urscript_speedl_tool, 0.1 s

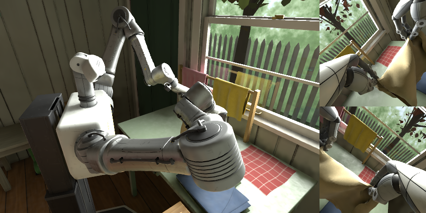R 220 480 700, 4 100 3, 82 -5 57, 0, tips 19 50 131, 22 65 136, 6 62 134, -12 58 132. L 125 479 876, 5 100 1, -99 5 -15, 0, tips 20 -57 130, 28 -66 137, 5 -48 130, -11 -52 131. Base. Camera 1598, -1 46 89, 100 2 0

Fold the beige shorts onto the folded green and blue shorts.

speedl(in_tool([0.000, 0.000, 0.000, 0.00, 0.00, 0.00]), a=5) # right
rq_move(255) # right
set_thumb([0.000, 0.000, 0.000]) # right
set_index([0.000, 0.000, 0.000]) # right
set_middle([0.000, 0.000, 0.000]) # right
set_ring([0.000, 0.000, 0.000]) # right
speedl(in_tool([0.000, 0.000, 0.000, 0.00, 0.00, 0.00]), a=5) # left
rq_move(255) # left
set_thumb([0.000, 0.000, 0.000]) # left
set_index([0.000, 0.000, 0.000]) # left
set_middle([0.000, 0.000, 0.000]) # left
set_ring([0.000, 0.000, 0.000]) # left
set_base([0.000, 0.000, 0.00])
